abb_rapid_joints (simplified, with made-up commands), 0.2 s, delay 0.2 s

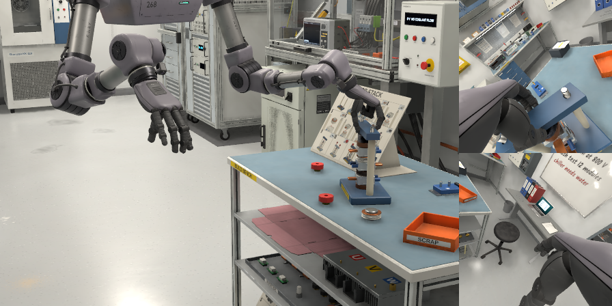R joints 7 24 114 20 -83 10, 502 -368 313, 0 0 -100, 100 0 0, 96, tips 15 -12 123, 26 105 124, 5 106 125, -16 106 122, -40 102 103. L joints 7 11 93 -15 -75 48, 502 413 212, 0 0 -100, -70 -72 0, 34, tips 15 -22 124, 23 -71 125, 5 -71 125, -12 -41 57, -27 -38 53. Torso joints 711. Base. Camera 1616 -1283 657, -69 68 -25, 71 71 -1
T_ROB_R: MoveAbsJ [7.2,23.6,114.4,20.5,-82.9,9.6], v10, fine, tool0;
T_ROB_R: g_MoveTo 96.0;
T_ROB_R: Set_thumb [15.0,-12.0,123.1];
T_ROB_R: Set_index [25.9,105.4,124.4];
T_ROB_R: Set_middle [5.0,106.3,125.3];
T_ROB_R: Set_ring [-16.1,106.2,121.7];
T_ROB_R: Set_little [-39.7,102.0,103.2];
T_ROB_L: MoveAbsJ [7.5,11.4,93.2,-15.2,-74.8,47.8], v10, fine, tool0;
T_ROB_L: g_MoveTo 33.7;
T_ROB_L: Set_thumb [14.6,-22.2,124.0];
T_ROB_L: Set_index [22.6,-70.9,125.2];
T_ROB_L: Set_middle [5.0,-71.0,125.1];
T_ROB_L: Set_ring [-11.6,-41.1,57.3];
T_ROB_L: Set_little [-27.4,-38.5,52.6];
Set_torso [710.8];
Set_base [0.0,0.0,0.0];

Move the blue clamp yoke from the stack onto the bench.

T_ROB_R: MoveAbsJ [7.3,23.4,114.3,20.4,-82.9,9.5], v10, fine, tool0;
T_ROB_L: MoveAbsJ [8.8,12.6,98.6,-13.7,-81.3,45.9], v150, fine, tool0;
T_ROB_L: g_MoveTo 18.9;
T_ROB_L: Set_thumb [18.9,-59.1,109.8];
T_ROB_L: Set_index [20.6,-50.5,119.0];
T_ROB_L: Set_middle [5.0,-50.9,116.9];
T_ROB_L: Set_ring [-11.5,-41.3,56.9];
T_ROB_L: Set_little [-27.2,-38.7,52.2];
Set_base [0.2,0.0,0.0];
